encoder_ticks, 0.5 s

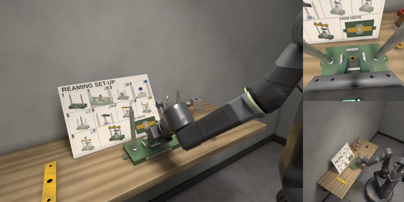R joints -76 15 117 -68 22 90, 273 434 52, 49 49 -72, 71 -71 0, 31. Torso joints 257. Base. Camera -289 275 435, 90 26 -35, 26 -96 -4
1182,2220,3376,1270,2304,3076,31,257,0,0,2048

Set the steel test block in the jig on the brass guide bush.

1264,2071,3400,1673,2266,2527,88,257,0,0,2048
